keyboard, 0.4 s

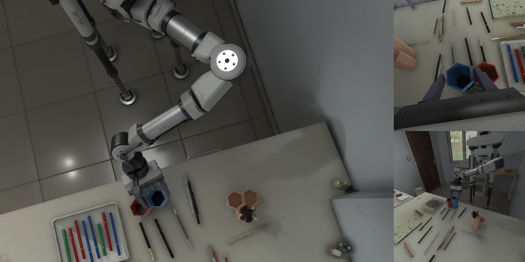R -138 1150 14, 32 73 -60, -89 0 -46, 69. Camera 1258, -1 98 19, 100 1 0

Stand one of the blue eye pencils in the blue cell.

> a5 r13 w9
